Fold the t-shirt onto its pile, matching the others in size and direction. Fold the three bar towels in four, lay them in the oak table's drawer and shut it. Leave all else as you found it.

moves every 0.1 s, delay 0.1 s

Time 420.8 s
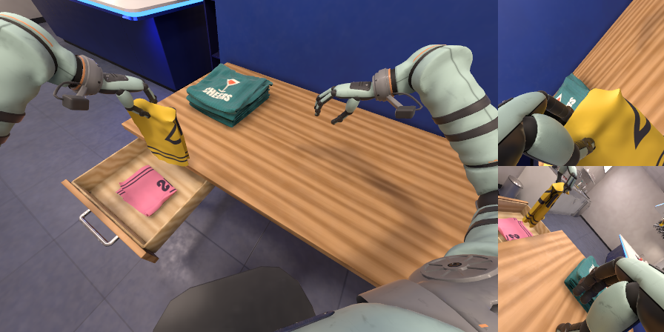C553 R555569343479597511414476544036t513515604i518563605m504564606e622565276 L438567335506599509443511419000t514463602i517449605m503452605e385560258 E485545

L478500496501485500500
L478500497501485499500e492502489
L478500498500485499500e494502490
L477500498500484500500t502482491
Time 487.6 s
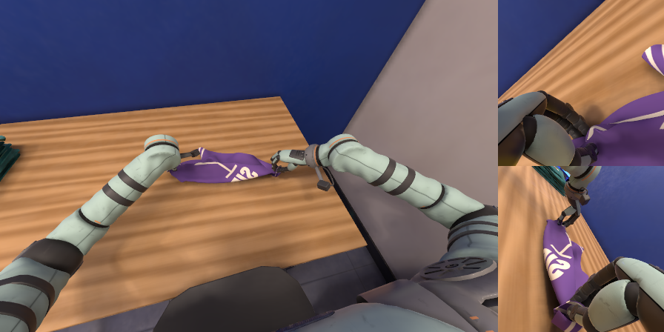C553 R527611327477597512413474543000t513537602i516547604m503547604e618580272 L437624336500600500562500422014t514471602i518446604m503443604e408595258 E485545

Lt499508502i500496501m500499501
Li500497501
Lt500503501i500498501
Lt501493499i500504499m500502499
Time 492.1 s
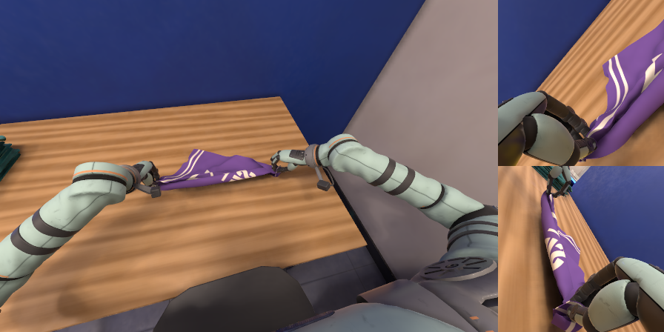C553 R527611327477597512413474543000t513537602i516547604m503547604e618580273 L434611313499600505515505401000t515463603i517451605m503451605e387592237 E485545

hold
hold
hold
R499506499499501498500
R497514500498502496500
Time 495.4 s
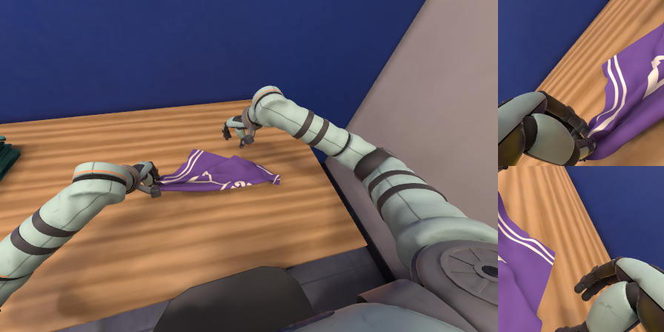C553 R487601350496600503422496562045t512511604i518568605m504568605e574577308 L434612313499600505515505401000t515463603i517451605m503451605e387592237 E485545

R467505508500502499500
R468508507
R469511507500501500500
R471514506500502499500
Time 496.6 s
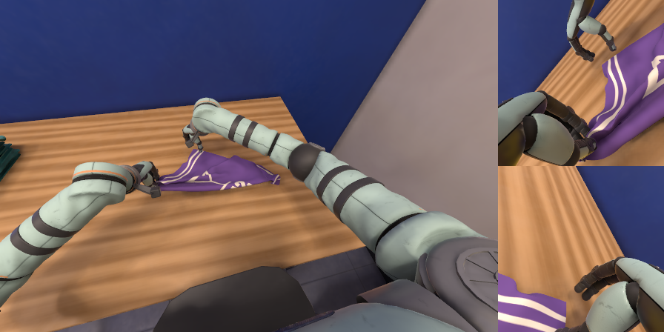C553 R454618357501600500425500566046t512510604i518569605m504569605e538577308 L434612313499600505515505401000t515463603i517451605m503451605e388592237 E485545

hold
hold
R502498499500501500500
hold
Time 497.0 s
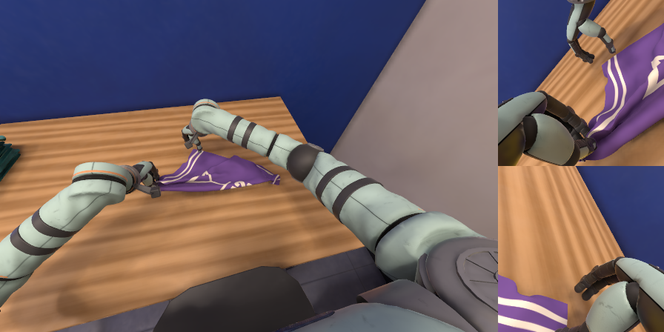C553 R454618357500600500425500566046t512510604i518569605m504569605e537577308 L434612313499600505515505401000t515463603i517451605m503451605e388592237 E485545

R501502499
R501508498 L501498499
R501512497
R501513497
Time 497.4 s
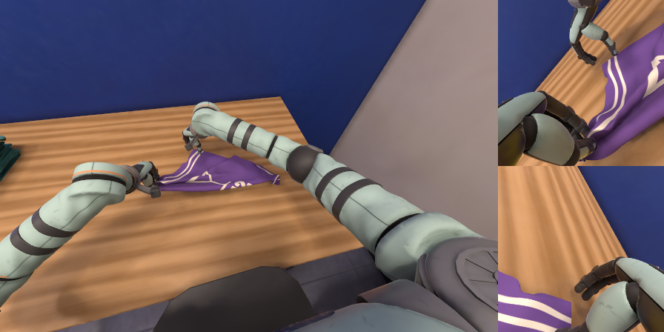C553 R454621356501600500425500566046t512510604i518569605m504569605e537579307 L434611313499600505515505401000t515463603i517451605m503451605e388592237 E485545

R501510497
R501505497
R501501498
hold
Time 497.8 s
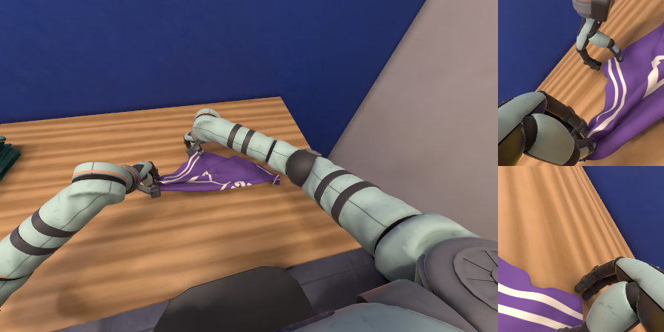C553 R454624356500600500425500566046t512510604i518569605m504569605e537580306 L434611313499600505515505401000t515463603i517451605m503451605e388592237 E485545

hold
Rt501502500i500498500m500497500
Rt501508500i500495500
Rt502516498i499490499m500495499
Rt502523495i499486497m500492498
Rt501517497i500490498m500493499
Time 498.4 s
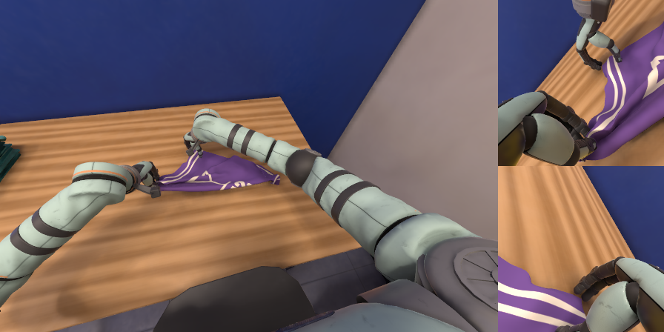C553 R454624356501600500425500566033t513519604i518562605m504565605e537580306 L434611313499600505515505401000t515463603i517451605m503451605e388592237 E485545

Rt500508498m500494499
Rt500499502i500499501m500497501
R502498498t500496502i500501501
Rt500493502i500503501m500501501
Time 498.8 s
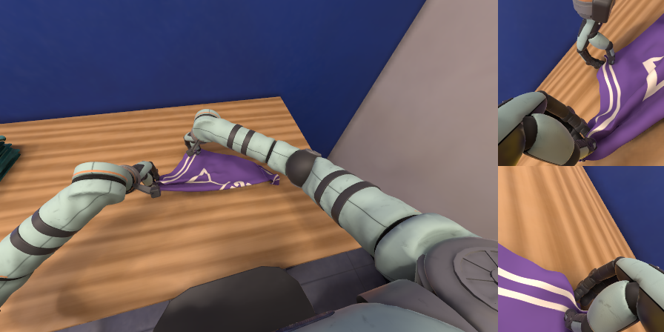C553 R454624356500600500425500566014t513530602i518555604m504559604e537580306 L434611313499600505515505401000t515463603i517451605m503451605e388591237 E485545

R502499498t499490502i500506501m500502501
Rt499489501i500506501m500503500
Rt499489502
Rt500490501m500502500
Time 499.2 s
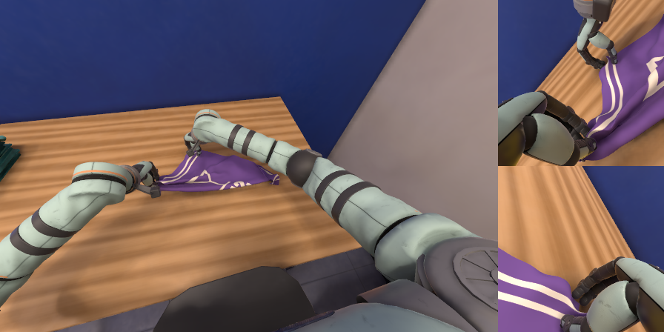C553 R454624355500600500425500566026t513522604i518560605m504561605e537580306 L434611313499600505515505401000t515463603i517451605m503451605e388592237 E485545

Rt500492501
hold
Rt500501500
R502500499t501511498i500495499m500498499
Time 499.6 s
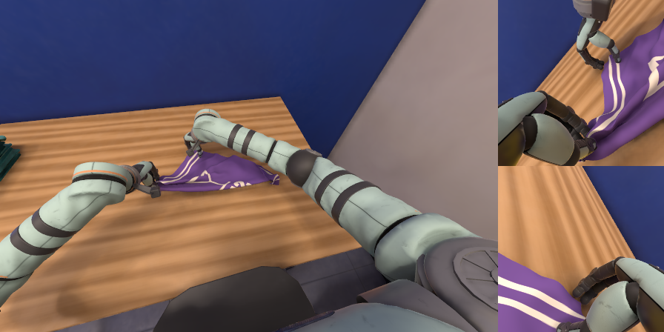C553 R454624355500600500425500566033t512516604i518561605m503562605e537580306 L434611313499600505515505401000t515463603i517451605m503451605e388592237 E485545

Rt502519496i500490498m500495499
Rt502523494i500486497m500493499
Rm500494499
Rt500507498i500495499
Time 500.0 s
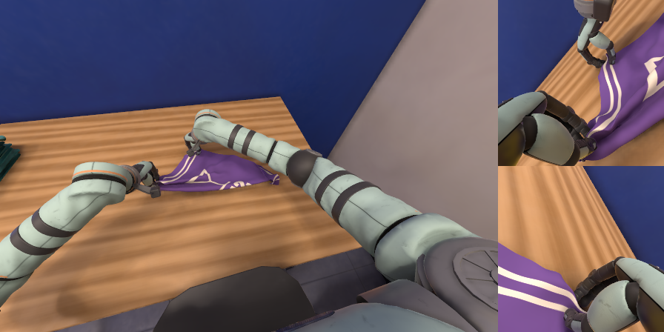C553 R454625355501600500425500566004t514536600i518549603m504556604e537580306 L434611313499600505515505401000t515463603i517451605m503451605e388591237 E485545

Rt500501501m500497500
R502498498t499497502i500500501m500499501
Rt500503499i500496499m500497500
Rt500503500
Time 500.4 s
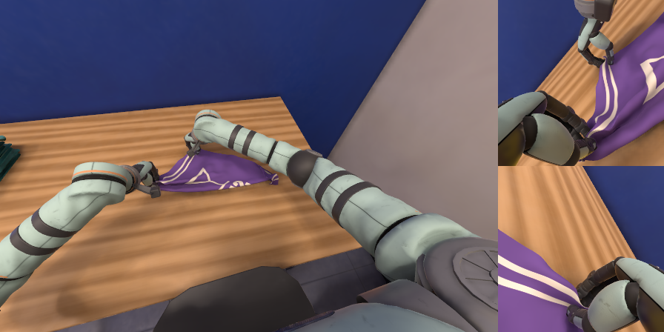C553 R454624355500600500425500566003t514536601i518549603m504553604e538581306 L434611313499600505515505401000t515463603i517451605m503451605e388591237 E485545

R502499499t500504499i500496499m500497499
Rt501509497i499493498m500496499
Rt501510496i499492498m500495499
R502498498t501511495i499491497
Rt501512495i500490497m500496499
R502499499m500496499
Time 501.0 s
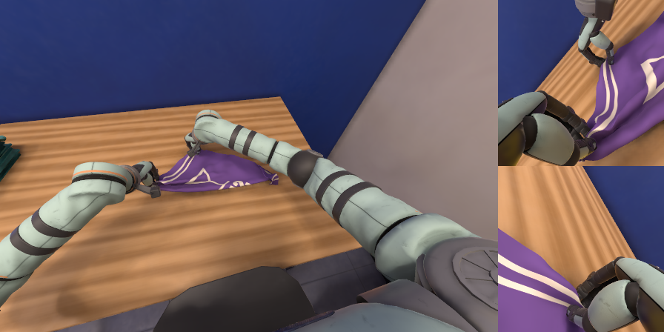C553 R455624355500600500425500566000t513536602i517549604m503550604e538581306 L434611313499600505515505401000t515463603i517451605m503451605e388591237 E485545

Rt502513495i500489496
Rm500495498
Rt501514494
Ri499488496
hold
Rm501495498
Ri498488495
Rt501515493
R502498499m500495498 L501497500
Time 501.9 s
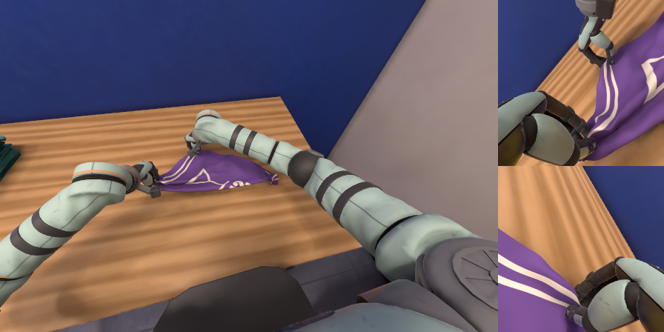C553 R455624355500600500425500566000t514536602i518548605m504549604e539581306 L434611313499600505515505401000t515463603i517451605m503451605e388592237 E485545

R505492499500501501500 L502492502501501500500
R508485500501502501500 L502486505
R510480501502503501500 L503481506501502501500
R511477501501503501500 L503479507502503501500
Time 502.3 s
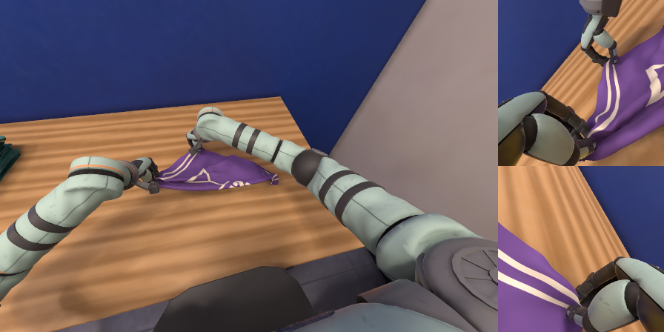C553 R458619355499600502427498568000t513536602i518548605m503549604e542580307 L435607315499600506513506401000t515463603i517451605m503451605e388589240 E485545

R512475501501503502500 L503477509502502500500
R513473502502504502500 L503475510502502500500
R514472502501504501500 L503474511503502500500
R514470502501504501500 L503473511503501500500
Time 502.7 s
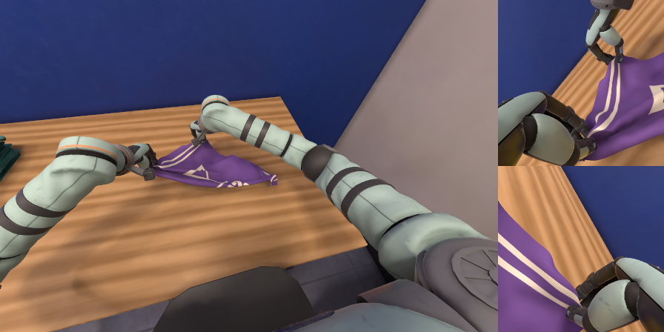C553 R463608356497600504431495572000t513536602i518548605m503548604e548578310 L436596320499600510510510401000t515463603i517451605m503451605e387584246 E485545

R515469502502504502500 L504472512503501501500
R515467502503504502500 L504471513504501501500
R516466503503504502500 L504470514504501500500
R516465504503504503500 L504469515504500500500
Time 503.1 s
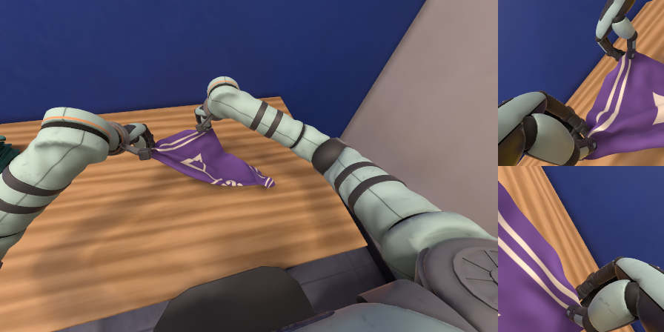C553 R469594358494599508436490576000t513536602i518548605m503548604e554574312 L437584326499599515508515401000t515463603i517451605m503451605e389578253 E485545

R516465504503504503500 L504469515504500500500
R516464504504504502500 L504469515504501500500
R516463504504504502500 L504468515504501500500
R516463505504504503500 L503467515505501501500
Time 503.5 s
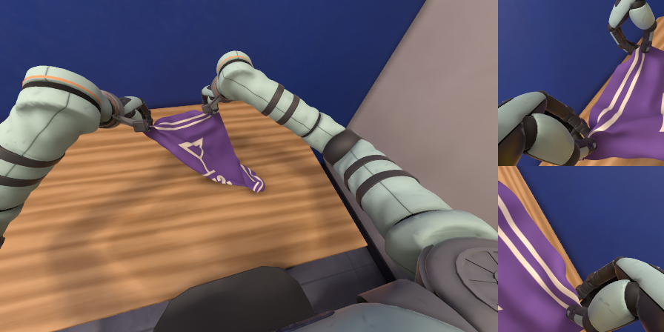C553 R476579360491599514441483579000t513536602i518548605m503549604e559568314 L438571333499598520508520402000t515463603i517451605m503451605e391570261 E485545

R515463505504504503500 L503467515505501501500t500485493
R515463504503504503500 L504467514504501500500e511487515
R514463504503505502500 L503467513504500500500
R513463504504504502500 L503467513504500500500
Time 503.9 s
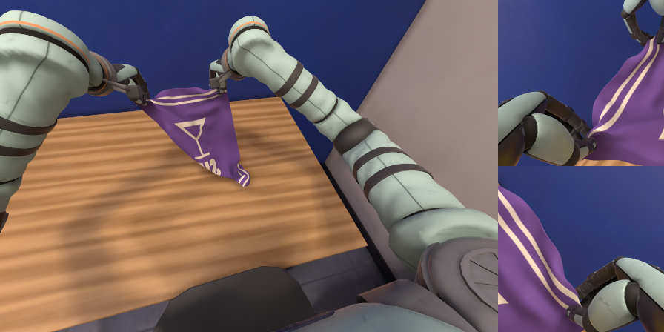C553 R482563363487597520448476582000t513536602i518548605m503549604e562561316 L439557341498597526506526404000t515463603i517451605m503451605e395563267 E485545

R512463503504503502500 L502468512504500500500
R511463503503503502500 L502468511504500501500
R510464503503503502500 L502469511503500501500
R509465503503503501500 L502470510503500500500
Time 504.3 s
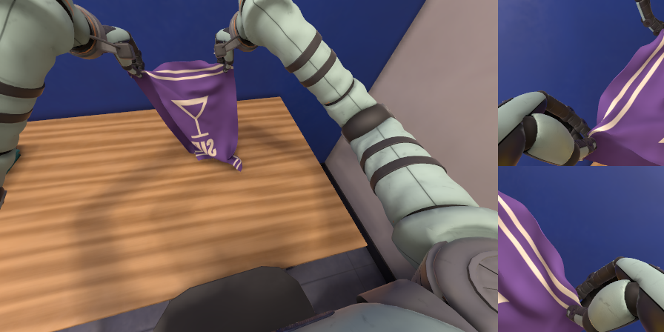C553 R487547366485595526452470583000t513536602i518548605m503549604e564553317 L440543347498595530506530405000t515463603i517451605m503451605e399554272 E485545

R509467502503503501500 L502471509503500500500
R508468502503503501500 L502471509503500500500
R507469502502502501500 L502472508503500500500
R507470501502502501500 L502474507503500500500
